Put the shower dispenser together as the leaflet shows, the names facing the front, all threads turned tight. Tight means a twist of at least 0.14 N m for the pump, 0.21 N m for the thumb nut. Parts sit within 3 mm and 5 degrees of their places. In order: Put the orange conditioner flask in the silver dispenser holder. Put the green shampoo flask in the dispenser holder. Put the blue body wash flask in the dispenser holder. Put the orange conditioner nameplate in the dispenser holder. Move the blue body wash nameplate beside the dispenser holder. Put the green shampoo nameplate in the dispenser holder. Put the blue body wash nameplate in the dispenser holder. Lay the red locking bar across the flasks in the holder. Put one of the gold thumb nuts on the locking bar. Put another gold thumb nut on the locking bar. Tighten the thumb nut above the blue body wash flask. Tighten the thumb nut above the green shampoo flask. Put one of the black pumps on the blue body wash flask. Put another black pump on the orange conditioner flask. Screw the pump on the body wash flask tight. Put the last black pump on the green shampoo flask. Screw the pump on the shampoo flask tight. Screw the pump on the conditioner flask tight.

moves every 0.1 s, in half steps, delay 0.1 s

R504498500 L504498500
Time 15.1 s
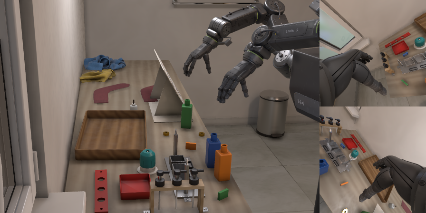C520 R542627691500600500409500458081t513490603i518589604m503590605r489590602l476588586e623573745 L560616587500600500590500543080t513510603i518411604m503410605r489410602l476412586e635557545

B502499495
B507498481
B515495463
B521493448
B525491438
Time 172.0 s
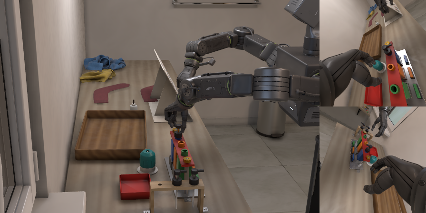C520 R532651692500600499453500412044t512511604i520568605m505567605r492534556l482533550e597605761 L518655613500600501554501416040t513487604i520434605m506434605r491465554l482467550e579592539

L498510354500516500500r500501501e552546436
L496510356500516500500e548536448
L496510362498516500500
L496514370498516502500
L498524390498514502500
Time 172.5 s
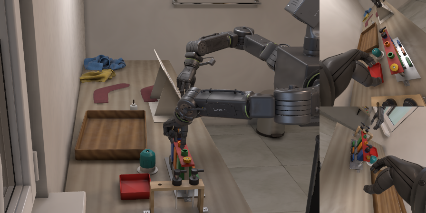C520 R532651692500600500453500412044t512511604i520568605m505567605r492534556l482533550e597605761 L517657584500600501545500411040t513487604i520434605m506434605r492466555l482467550e589601526

L498534412500512500500
L500542442498510500500
L502542468
L502530486
L502516496
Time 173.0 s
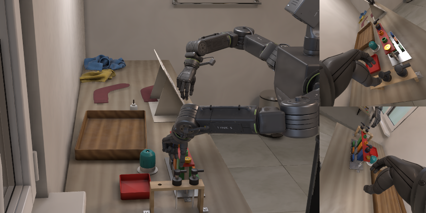C520 R532651692500600500453500412044t512511604i520568605m505567605r492534556l482533550e597605761 L517663567500600500537500407040t513487604i520434605m506434605r492466555l482467550e593608522

hold
hold
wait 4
L502498502
hold
hold
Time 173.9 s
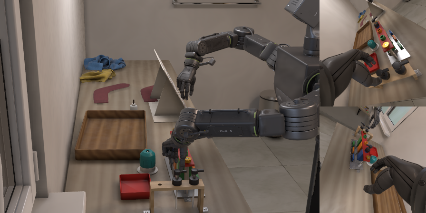C520 R532651692500600500453500412044t512511604i520568605m505567605r492534556l482533550e597605761 L517666567500600499537500407040t513487604i520434605m506434605r492466555l482467550e593609522

hold
L502516500t500497500i500503500m500503500
L502530498502498500500t500495500i500505500m500505500
L502536498i500505500m500505500
L502530498t499496500i500505500m500505500e492510506
L502520500500500500500t499497500i500504500m500505500
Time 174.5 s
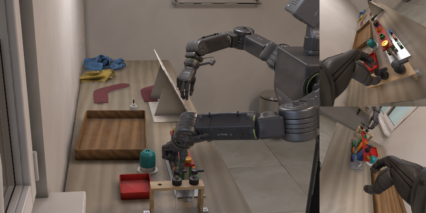C520 R532651692500600500453500412044t512511604i520568605m505567605r492534556l482533550e597605761 L517669567500600500538500407032t513483604i520438605m506439605r492466555l482467550e592610523

Lt500497500i500504500m500505500
Lt500496500i500504500m500505500
Lt500496500i500504500m500505500
Lt500496500i500504500m500505500
Lt500496500i500504500m500505500
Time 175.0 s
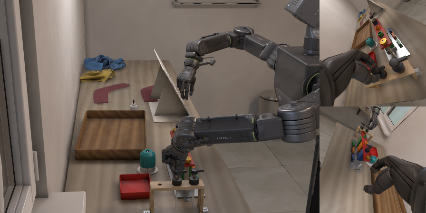C520 R532651692500600500453500412044t512511604i520568605m505567605r492534556l482533550e597605761 L517672567500600500538500407020t513478604i520445605m506446605r492466555l482467550e592611523

L502494500t500501500i500505500m499500500
L502486500t500499500i500501500m500502499
L502462500t501492498i499501499m500504498
L502434500t501486497i499503499m500506498r500500497l500500498
L502402500i499504499l501500498
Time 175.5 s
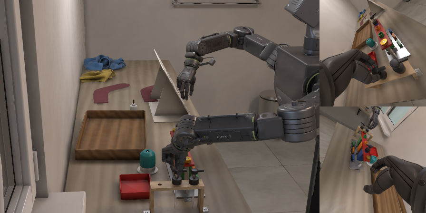C520 R532651692500600500453500412044t512511604i520568605m505567605r492534556l482533550e597605761 L516670567500600500538500407017t513478605i520448605m506449605r492466555l482467550e592610523

L504378500t501489497i499505498l501500498e506450500
L504366506i499506498m499507497r500500498l501500498e504444504
L506368520r500500498e498442510
L508388552t501488497r500500498l500500498
L512416586500498500500t500487496i499506498m500507497r500500498l500500498
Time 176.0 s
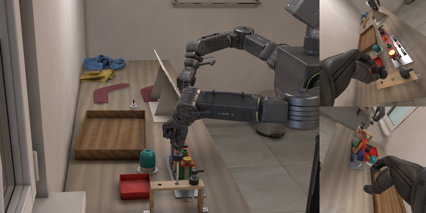C520 R532651692500600500453500412044t512511604i520568605m505567605r492534556l482533550e597605761 L517647568500600500538500407015t513476604i520447605m505449605r492466552l483467547e594601523

L514442614r500500498
L516458630r500499498l500499498e468464536
L516468636500498500500e462462544
L516470638t501487496r500499499e458460552
L518472636502498500500t501485496i499507498m500508497r500499499l500499499e458462556
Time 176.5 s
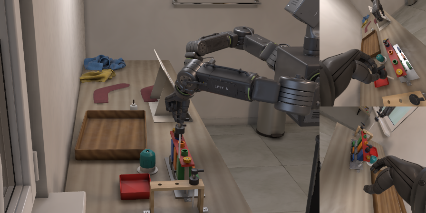C520 R532651692500600500453500412044t512511604i520568605m505567605r492534556l482533550e597605761 L519635589500600500539500408015t513476604i520448605m505449605r492466549l482466544e589593528

L518474632502498500500e458462560
L516478624e460466562
L516486612r500499499e462470562
L514502592502498500500
L510520570
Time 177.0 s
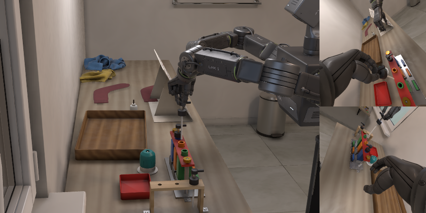C520 R532651692500600500453500412044t512511604i520568605m505567605r492534556l482533550e597605761 L521630615500600499540499408014t513476605i520448605m506449606r492465547l482465543e581585540

L508534544
L506536522
L504526508
hold
hold
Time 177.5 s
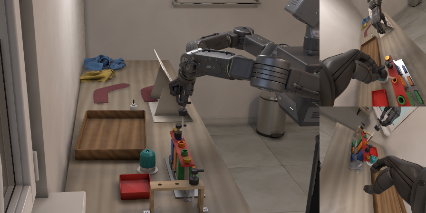C520 R532651692500600500453500412044t512511604i520568605m505567605r492534556l482533550e597605761 L522635625500600500541500409014t513476605i520448605m506449606r492464547l482465543e577585545

hold
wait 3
L502498494
hold
hold
hold
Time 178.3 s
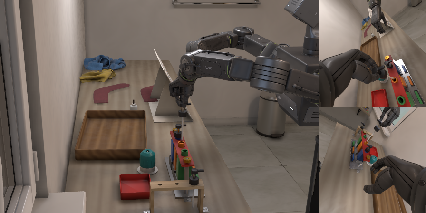C520 R532651692500600500453500412044t512511604i520568605m505567605r492534556l482533550e597605761 L522636624500600500541500409014t513476605i520448605m506449606r492464547l482465543e577586545

L504500498
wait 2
L504508498500500504500
L504522498
L504554496502500506500
L504586492506500504500e492538490
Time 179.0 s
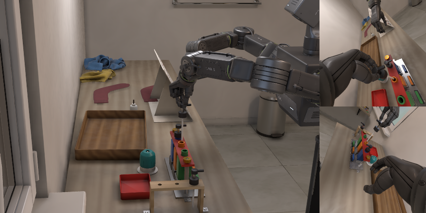C520 R532651692500600500453500412044t512511604i520568605m505567605r492534556l482533550e597605761 L522637624499600500541501409014t513476605i520448605m506449606r492464547l482465543e577586544

L504604488510500504500e492554484
L504606488512500502500e492560484
L504590490e492552490
L504570494m499509496e492540496
L504544498e494524500
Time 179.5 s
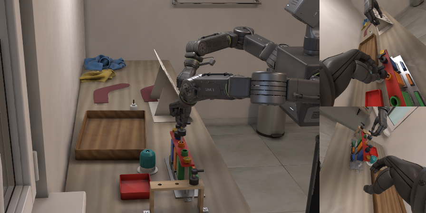C520 R532651692500600500453500412044t512511604i520568605m505567605r492534556l482533550e597605761 L522656623497600506541506409014t513476605i520448605m506449606r492464547l482465543e576595542

L504526500e494514504
L502514504498500500500e492504510
L502506506494500500500
L500502510492500500500
L500502510492500500500
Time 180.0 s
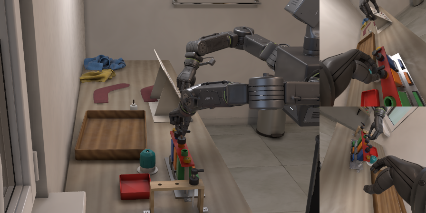C520 R532651692500600500453500412044t512511604i520568605m505567605r492534556l482533550e597605761 L523662623497600505541506409014t513476605i520448605m505450605r492464547l482465543e575597543

L500504506494500500500
L502508500
L502510496496500500500
L504510496496500500500
L504508498
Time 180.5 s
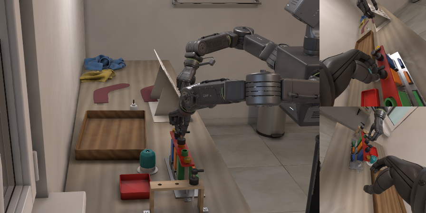C520 R532651692500600500453500412044t512511604i520568605m505567605r492534556l482533550e597605761 L522663624497600501541502409014t513476605i520448605m505450605r492464547l482465543e573596545

hold
hold
hold
R492500466500510502500t501495500i500505500m500505500 L502502498500502500500t501492498i500503499m500504498
R482502436500520502500 Lt500501500i500501500m500501500
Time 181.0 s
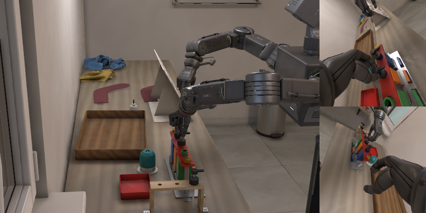C520 R532651692500600500453500412044t512511604i520568605m505567605r492534556l482533550e597605761 L522664624497600500541501409014t513476605i520448605m505450605r492464547l482465543e573596546

R472504402502532500500 Li500499500m500499500
R466504382500538500500e404440438 Lt500501500i500498500m500498500
R462504372500542500500 Lt500501500i500497500m500497500
R462504368500542502500 L504494498t500502500i500497500m500497500
R462504368500544502500 L504464492t500507500i500492500m500490500r500500502l500500502
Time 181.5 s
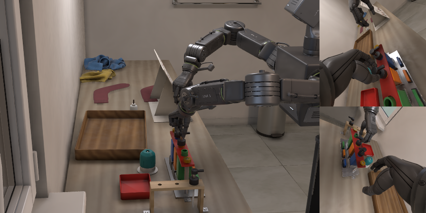C520 R526652675501600501436501423054t513506604i520573605m505572605r492534556l482533550e583596753 L522664624497600499540501408019t513478605i520445605m505447605r492464547l482465543e573597546

R462506368498544502500 L506434478500504500500t500509500i500490500m500488500r500501503l500501503
R464516372498544502500e404474374 L512432438500510498500r500502506l500502505e536492452
R466532380498542502500e412490374 L516452398500516498500e552510428
R476554408498534504500 L522480366500520498500t500501500r500500503l500500502e564530414
R486570442500524504500 L522498352500522498500r500500502l501500501e570538414
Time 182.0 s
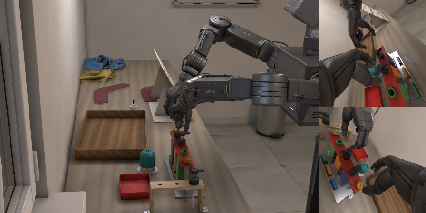C520 R518655650501600501417501445054t513506604i520573605m505572605r492534556l482533550e563588730 L523655617498600499536500407039t512487605i520435605m505434606r492466553l482467548e578595539

R494560472500514502500 L524508350500522498500l501500501e570542422
R500536492 L524512352500522498500r500500502l500500501e566540434
R502514500 L524514356500522498500l500500501e566536442
L524518360500520498500l500500501e558530454
L520526378500518498500
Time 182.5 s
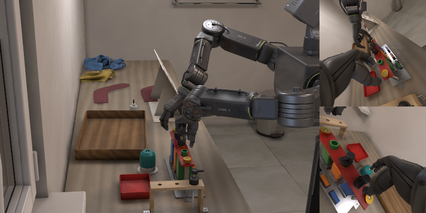C520 R516665643500600501411500454054t513506604i520573605m505572605r492534556l482533550e557592721 L527656588498600500522501403040t512487605i520435605m505434606r492466555l482467549e592602524

L516536400498516498500
L510546434498512498500
L506546464498508498500
L504534486
hold
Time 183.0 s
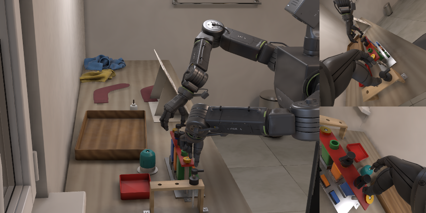C520 R516665643500600501411500454054t513506604i520573605m505572605r492534556l482533550e557593721 L530663569499600501512501401040t512487605i520435605m505434606r492466556l482467550e599608519

hold
hold
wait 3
R500500504 L502498504
L502498506
hold
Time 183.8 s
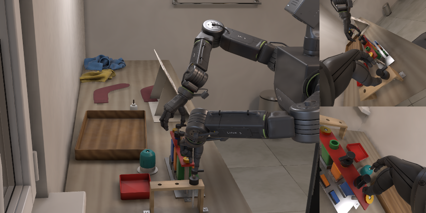C520 R516665643500600501411500454054t513506604i520573605m505572605r492534556l482533550e557593721 L530666568500600500511500401040t512487605i520435605m505434606r492466556l482467550e598609519

hold
hold
hold
R514500488 L502514500t500494500i500505500m500506500
R524500474498502502500 L502530500500498500500
R522500458 L502536500t500495500i500505500m500506500
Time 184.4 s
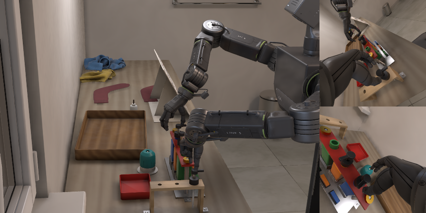C520 R516665642500600501411500454054t513506604i520573605m505572605r492534556l482533550e557593721 L530667569500600500511500401034t512484605i520437605m505437606r492466556l482467550e598609519

R508500450 L502530500t500495500i500505500m500506500
R488498450500500500500 L502518500t500495500i500505500m500506500
R470498460t501501501 Lt500495500i500505500m500506500
R458498476e488500466 Lt500495500i500505500m500506500
R452498494t502503501e492504478 Lt500495500i500505500m500506500
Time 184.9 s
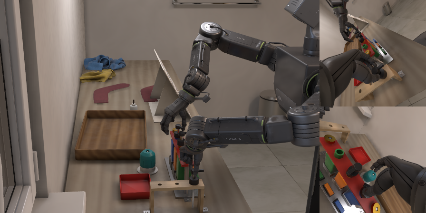C520 R515665633500600500411500455057t512503604i520573605m505572605r492534556l482533550e554594714 L530672569500600500512500401019t513477605i520445605m505446606r492466556l482467550e598611519

R454500516t502505501e498502496 Lt500499499i500505500m500501499
R460500536t501506500 Lt500495499i499501500m500503499
R476500548 L502496502t501488497i499503499m500505498r500500498l500500499
R496500556t498504500 L502486504t501483495i499505498m499507497l501500498
R518500552t496502500 L502460504t501487496i499505498m499506497r500500497
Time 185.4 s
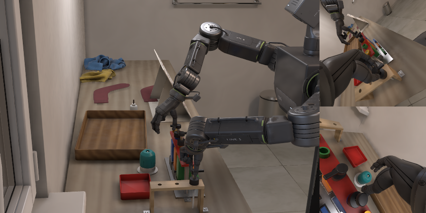C520 R508665637500600500411500455052t516508605i520573605m505572605r492534556l482533550e553594713 L530671568500600500512500401015t513476605i520447606m506448606r492466555l482467549e598611519

R536500542 L502428504l501500498e502470500
R548500524t496498499 L502394504r500500498l500500498e504460500
R554500506t497497499 L502372504r500500498l500500498e504450502
R550500484t498495500 L502362512e500450506
R542500466t500495500 L500364526t501487496i499506498m500507497r499500498l500500498e488450514
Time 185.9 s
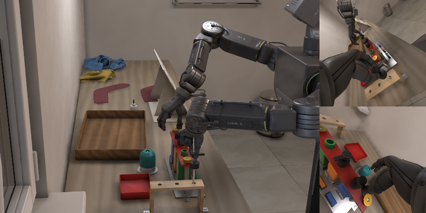C520 R515666643500600500411500455050t511510604i520573605m505572605r492534556l482533550e557594721 L530655569500600500512500401015t513475604i520447605m505448605r492466551l483467546e599605519

R524500454t501495500 L494386560500498500500t501486496i499507498r499500498e470454526
R504500448t502496500 L488410594t501484495i499508498m500508497r500500498l500499498e456456538
R482500454t503497500 L484436620500496500500r500499498e444460548
R466500464t504499500 L482450632e440460556
R456500482t505501500 L484460630500496500500l500499499
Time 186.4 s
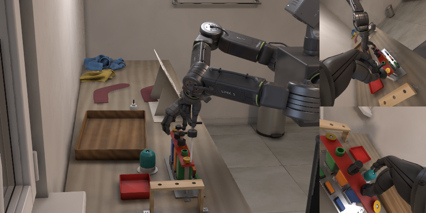C520 R517666634500600500411500455057t510502604i520573605m505572605r492534556l482533550e554594715 L528635584500600500514500401014t513475604i520447605m505448606r492466548l482466544e594596523

R450498500 L486470622
R456498520t503504501 L488490602
R466498538t500505501e506500518 L490510582502498502500r500499499
R484500550t498506501 L496526554
R502500554t497505500 L500534530t500487496i499506498m500507497
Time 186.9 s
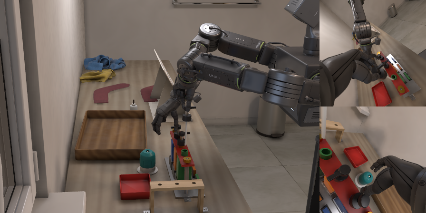C520 R508666636500600500411500455055t517505605i520573605m505572605r492534556l482533550e553595713 L525632605500600500515500401014t513475604i520447605m505448606r492465547l482465543e584591534

R524500550t495503500 L502526512t500489497i499505498m500506498r500499499
R542500538t495500499
R552500518t495498499
R556500498t497496499
R548500482t499495500
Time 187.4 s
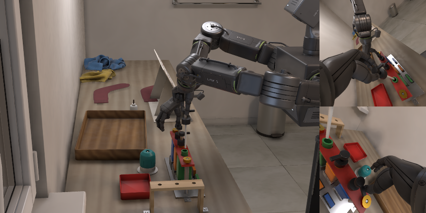C520 R513666643500600500411500455049t511510604i520573605m505572605r492534556l482533550e556594721 L524636607500600500516500401015t512475604i520447605m505448606r492464547l482465543e582593535

R536500470t500495500
R524500470t501495500e490496474
R514500474t504495500e490496476
R510500482t508495501e492498478
R508498486t511496501
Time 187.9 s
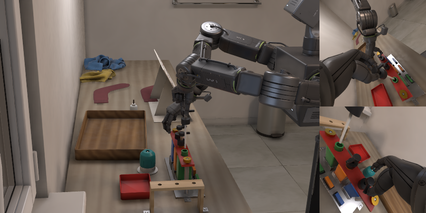C520 R518666639500600500411500455053t504507603i520573605m505572605r492534556l482533550e556594719 L524636608500600500516500401015t512475604i520447605m505448606r492464547l482465543e582593535

Rt513497501
Rt515498501
Rt517498501
Rt519498501
Rt520498501
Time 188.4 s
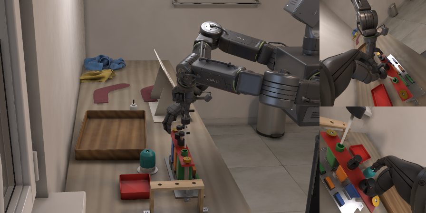C520 R518666639500600500411500454054t505505604i520573605m505572605r492534556l482533550e555594718 L524636608500600500516500401015t512475604i520447605m505448606r492464547l482465543e582593535

Rt521499501
Rt521499500 L504500496
Rt521500500
Rt521500499 L506500492
Rt521500499 L506500490
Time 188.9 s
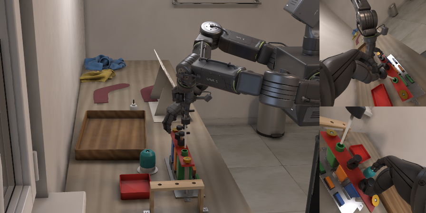C520 R518666639500600500411500454055t509505604i520573605m505572605r492534556l482533550e555594718 L524636608500600500516500401015t512475604i520447605m505448606r492464547l482465543e582593535

Rt521500499
Rt522501499
hold
Rt523501499
hold
Rt523502499
R508498496 L504506492502502502500
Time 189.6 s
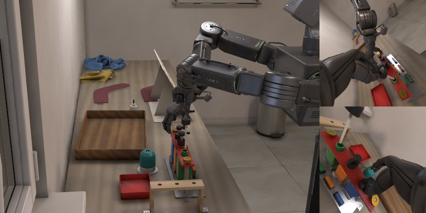C520 R518666639500600500411500454055t510505604i520573605m505572605r492534556l482533550e555594718 L524636607500600500516500401015t512475604i520447605m505448606r492464547l482465543e582593535

R508498506t523502499 L504514490504504504500e500506498
R508492512 L504542488508504504500
R508484512t521501498 L504574488510504504500
R508466506t518500498 L504600486512502502500
R506448502t516499498 L506608486512500502500e500562486
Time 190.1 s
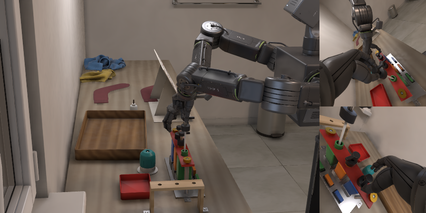C520 R519666642500600500411500454052t518508605i520573605m505572605r492534556l482533550e556594721 L524642606498600503514503401015t512475604i520447605m505448606r492464547l482465543e583596533

R506430504500498500500t511500499 L506596488510500502500
R508420514500490500500t507501499e528456526 L506576492
R512428546500480500500t490499501 L502552498
R520448582500470500500t486499501 L502532502
R528470612500462498500t487499501 L502518506496500500500
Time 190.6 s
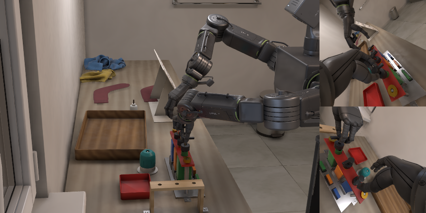C520 R520652645499600500414500448054t525506604i520573605m505572605r492534556l482533550e561587726 L525660604497600509513510401015t512475605i520447605m505448606r492464547l482465543e583606531

R534488626500458498500t490500500 L502506510494500500500
R536496630500456500500 L502502512492500500500
R536502630500456500500 L500500512492500500500i499506498m500507497
R536504630500456500500 L500504508492500500500
R534504630500458498500 L502506502t501487497
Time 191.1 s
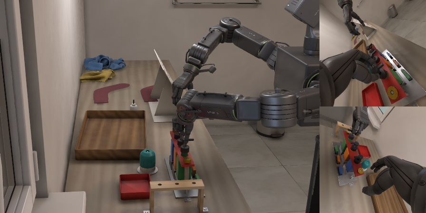C520 R526650670499600500432500426054t513506604i520573605m505572605r492534556l482533550e579593749 L525662606497600505513506401015t512475605i520448605m506448606r492464547l482465543e582605532

R532504620500460500500 L502510498496500498500t501486496i499506498m499508496
R528504604500466500500 L502514498496500498500t502484495i499506498
R522502574500474500500 L502516498t502483495
R512502542 Lm500507498
L502514498498500500500m500506498
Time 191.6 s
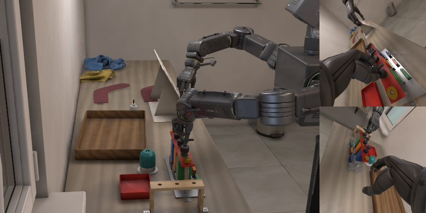C520 R532651691499600499452499413054t513506604i520573605m505572605r492534556l482533550e597605761 L525662606498600503513503401014t512476605i520449604m505450604r492464547l482465543e581605534

hold
hold
hold
L502510500
hold
R500498498
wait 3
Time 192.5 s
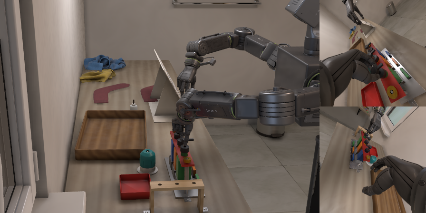C520 R532651692499600500453499412054t513506604i520573605m505572605r492534556l482533550e598606762 L525663606497600502513502401014t512476605i520449604m505450604r492464547l482465543e580605534

L504498496
L506488494
L504488494
L504488496
L504492498
hold
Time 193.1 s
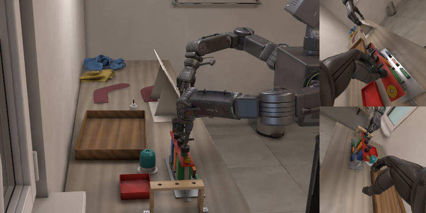C520 R532651692500600500453499412054t513506604i520573605m505572605r492534556l482533550e598606762 L525662605498600502513502401014t512475605i520448605m505449605r492464547l482465543e581604533

hold
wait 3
L502498500
L500498502
hold
hold
